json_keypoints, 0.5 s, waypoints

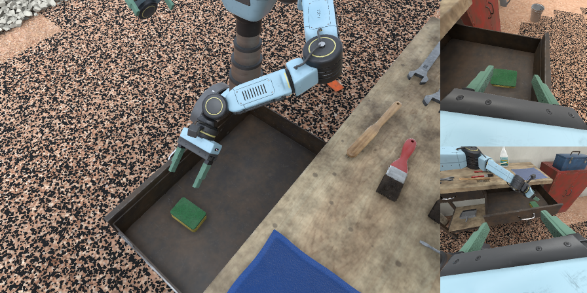R 391 -73 1123, 24 89 -40, 96 -15 24, 110. L 673 304 904, 79 11 -60, 4 -99 -13, 82. Camera 911 667 1659, -41 -39 -83, -66 75 -2
{"right": {"points": [362.5, -179.3, 1170.5, 328.8, -63.2, 1107.2, 453.4, -82.7, 1138.7]}, "left": {"points": [577.8, 291.0, 975.9, 675.3, 253.9, 897.6, 670.8, 355.1, 910.7]}}

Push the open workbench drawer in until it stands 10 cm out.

{"right": {"points": [362.2, -179.6, 1170.7, 328.6, -63.5, 1107.3, 453.2, -83.1, 1138.8]}, "left": {"points": [529.1, 190.8, 998.6, 614.5, 190.4, 905.4, 614.1, 262.9, 938.9]}}
